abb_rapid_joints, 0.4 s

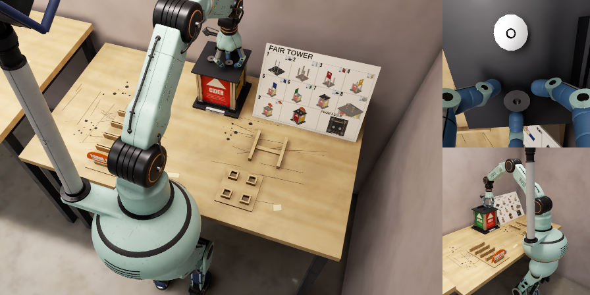R joints 6 39 79 1 56 29, 580 -55 223, 0 0 -100, 82 -57 0, 40, tips 0 -28 147, 24 14 146, -24 14 147. Torso joints 304. Base. Camera -462 -406 1252, 53 20 -82, 33 -95 -2
MoveAbsJ [5.5,38.5,79.3,1.0,56.3,28.6], vmax, fine, tool0;
g_MoveTo 40.5;
Set_thumb [0.0,-28.5,146.7];
Set_index [24.2,14.2,146.2];
Set_middle [-24.4,14.1,146.7];
Set_torso [304.4];
Set_base [0.0,0.0,0.0];

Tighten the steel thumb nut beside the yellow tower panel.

MoveAbsJ [5.4,38.4,79.6,0.6,56.0,-24.4], vmax, fine, tool0;
g_MoveTo 40.9;
Set_thumb [0.0,-29.0,146.8];
Set_index [24.6,14.6,146.4];
Set_middle [-24.0,14.2,145.9];
Set_base [0.0,0.1,0.0];
